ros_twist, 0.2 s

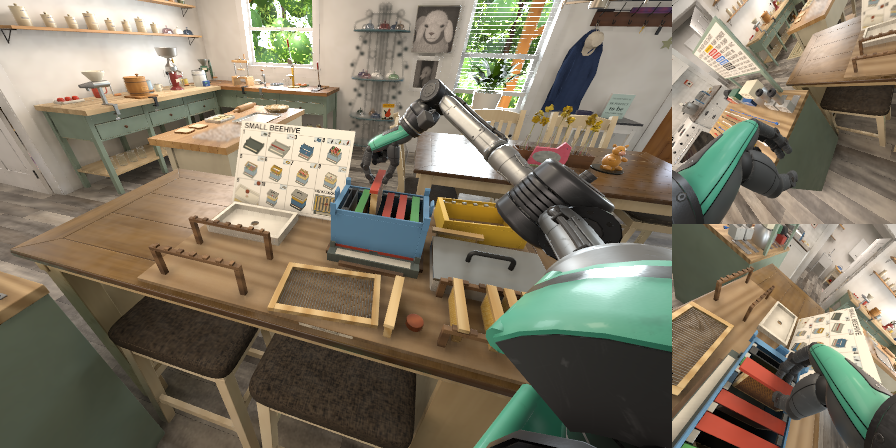R 542 -520 1137, 0 0 -100, 79 61 0, 16, tips 15 32 124, 24 63 125, 6 63 125, -10 42 56, -22 41 51. L 367 394 1272, 0 0 -100, -100 -1 0, 25, tips 15 -26 125, 24 -67 126, 7 -67 126, -10 -40 66, -21 -39 59. Base. Head -36 32. Camera 90 -52 1420, 67 -49 -56, -58 -81 2

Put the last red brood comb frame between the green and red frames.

right_twist: {linear: {x: 0.000, y: -0.002, z: -0.137}, angular: {x: 0.00, y: 0.00, z: 0.00}}
right_gripper: {position: 0.001}
right_thumb: {thumb_x: 0.000, thumb_y: 0.000, thumb_z: 0.000}
right_index: {index_x: 0.000, index_y: 0.000, index_z: 0.000}
right_middle: {middle_x: 0.000, middle_y: 0.000, middle_z: 0.000}
right_ring: {ring_x: 0.000, ring_y: 0.000, ring_z: 0.000}
right_little: {little_x: 0.000, little_y: 0.000, little_z: 0.000}
left_twist: {linear: {x: 0.000, y: 0.000, z: 0.000}, angular: {x: 0.00, y: 0.00, z: 0.00}}
left_gripper: {position: 0.025}
left_thumb: {thumb_x: 0.000, thumb_y: 0.000, thumb_z: 0.000}
left_index: {index_x: 0.000, index_y: 0.000, index_z: 0.000}
left_middle: {middle_x: 0.000, middle_y: 0.000, middle_z: 0.000}
left_ring: {ring_x: 0.000, ring_y: 0.000, ring_z: 0.000}
left_little: {little_x: 0.000, little_y: 0.000, little_z: 0.000}
cmd_vel: {linear: {x: 0.000, y: 0.000}, angular: {z: 0.00}}
head: {pan: 0.00, tilt: 0.00}
